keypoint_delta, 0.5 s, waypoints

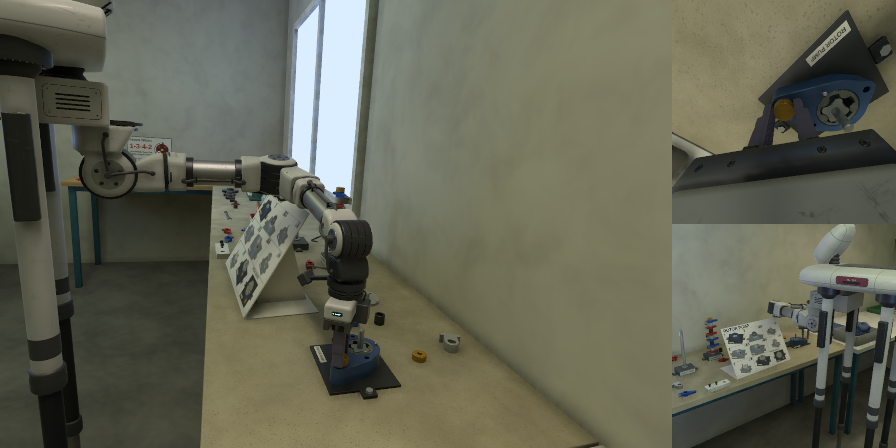R 37 399 670, 0 100 0, 25 0 97, 27. Base. Camera 456, 2 22 98, 100 -7 0

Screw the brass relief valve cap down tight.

R501500500498500531499500472 B501500500
